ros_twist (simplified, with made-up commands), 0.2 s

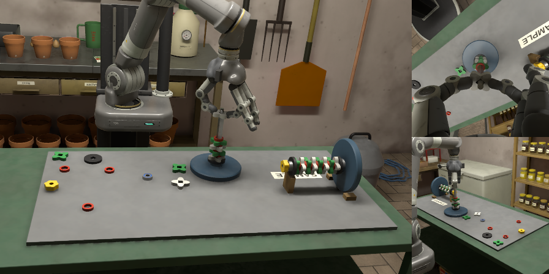R 544 276 199, -1 0 -100, 57 82 0, 29, tips 0 -28 158, 30 100 174, 0 25 160, -30 110 169. Base. Camera 1807 -28 713, -89 19 -41, 16 98 9

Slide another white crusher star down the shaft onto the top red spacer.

twist: {linear: {x: 0.003, y: 0.001, z: -0.086}, angular: {x: 0.00, y: -0.03, z: 0.00}}
gripper: {position: 0.015}
thumb: {thumb_x: 0.000, thumb_y: 0.000, thumb_z: 0.000}
index: {index_x: 0.000, index_y: 0.000, index_z: 0.000}
middle: {middle_x: 0.000, middle_y: 0.000, middle_z: 0.000}
ring: {ring_x: 0.000, ring_y: 0.000, ring_z: 0.000}
cmd_vel: {linear: {x: 0.000, y: 0.000}, angular: {z: 0.00}}
